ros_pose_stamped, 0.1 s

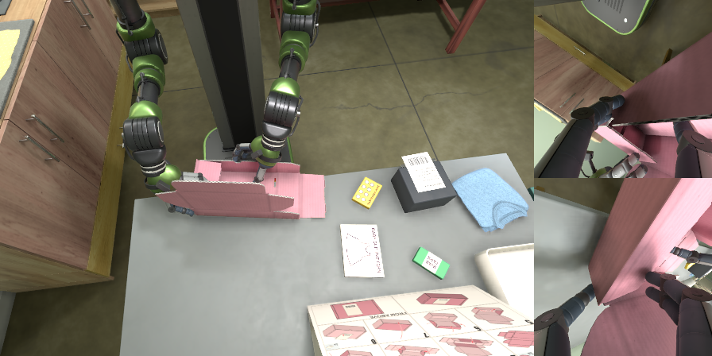R 499 -116 67, 30 59 -75, -43 79 44, 64, tips 0 -42 146, 12 39 147, -12 38 147. L 393 10 49, -15 -63 -76, 87 28 -40, 73, tips 0 75 146, 12 -6 149, -12 -22 147. Base. Camera 843 67 819, -46 1 -89, 12 99 -5
right_pose: {position: {x: 0.4991, y: -0.1160, z: 0.0665}, orientation: {x: -0.169, y: 0.920, z: 0.279, w: 0.216}}
right_gripper: {position: 0.0639}
right_thumb: {thumb_x: 0.0000, thumb_y: -0.0424, thumb_z: 0.1459}
right_index: {index_x: 0.0115, index_y: 0.0386, index_z: 0.1467}
right_middle: {middle_x: -0.0115, middle_y: 0.0385, middle_z: 0.1469}
left_pose: {position: {x: 0.3934, y: 0.0098, z: 0.0487}, orientation: {x: 0.504, y: 0.791, z: -0.329, w: 0.114}}
left_gripper: {position: 0.0725}
left_thumb: {thumb_x: 0.0000, thumb_y: 0.0754, thumb_z: 0.1455}
left_index: {index_x: 0.0115, index_y: -0.0062, index_z: 0.1494}
left_middle: {middle_x: -0.0115, middle_y: -0.0221, middle_z: 0.1469}
base: {forward: 0.0000, left: 0.0000, turn_left: 0.000}

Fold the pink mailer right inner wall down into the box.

right_pose: {position: {x: 0.5007, y: -0.1168, z: 0.0666}, orientation: {x: -0.165, y: 0.921, z: 0.278, w: 0.218}}
right_gripper: {position: 0.0481}
right_thumb: {thumb_x: 0.0000, thumb_y: -0.0377, thumb_z: 0.1450}
right_index: {index_x: 0.0115, index_y: 0.0356, index_z: 0.1465}
right_middle: {middle_x: -0.0115, middle_y: 0.0384, middle_z: 0.1470}
left_pose: {position: {x: 0.3894, y: 0.0116, z: 0.0352}, orientation: {x: 0.495, y: 0.789, z: -0.353, w: 0.086}}
left_gripper: {position: 0.0567}
left_thumb: {thumb_x: 0.0000, thumb_y: 0.0795, thumb_z: 0.1437}
left_index: {index_x: 0.0115, index_y: 0.0021, index_z: 0.1475}
left_middle: {middle_x: -0.0115, middle_y: -0.0111, middle_z: 0.1446}
base: {forward: 0.0000, left: 0.0001, turn_left: 0.000}
